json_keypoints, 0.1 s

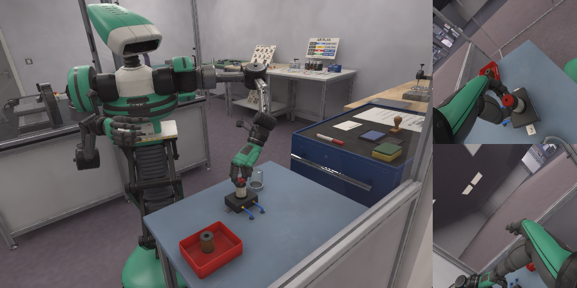R 421 37 353, 16 99 -4, 98 -15 8, 96, tips 15 -12 123, 21 106 124, 4 106 125, -13 107 122, -28 104 102. L 431 338 104, 0 -1 -100, -51 86 -1, 20, tips 15 -31 124, 24 -68 126, 6 -63 125, -10 -43 56, -22 -42 51. Base. Camera 1204 128 611, -90 15 -41, 20 98 -7
{"right": {"points": [401.7, -81.8, 358.0, 363.4, 45.5, 348.4, 477.6, 27.7, 358.1], "thumb": [14.9, -12.1, 123.1], "index": [21.1, 105.7, 124.2], "middle": [4.0, 106.3, 125.3], "ring": [-12.5, 106.7, 121.6], "little": [-28.1, 104.4, 102.2]}, "left": {"points": [430.6, 338.9, 223.7, 420.8, 355.4, 103.6, 441.1, 320.9, 103.9], "thumb": [15.4, -30.9, 123.8], "index": [23.9, -68.5, 125.8], "middle": [6.4, -63.5, 125.0], "ring": [-9.8, -42.6, 55.9], "little": [-22.2, -42.0, 50.7]}, "base": [0.0, 0.0, 0.000]}

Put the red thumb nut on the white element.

{"right": {"points": [401.1, -82.2, 357.9, 362.8, 45.1, 348.3, 477.0, 27.4, 358.1], "thumb": [14.9, -12.0, 123.1]}, "left": {"points": [430.8, 336.7, 226.0, 430.2, 347.6, 105.9, 431.5, 322.3, 106.2], "thumb": [17.7, -48.2, 117.8], "index": [21.9, -54.3, 122.0], "middle": [6.0, -57.2, 122.6], "ring": [-9.9, -42.8, 55.8], "little": [-21.9, -42.0, 50.6]}, "base": [-0.1, 0.1, 0.000]}
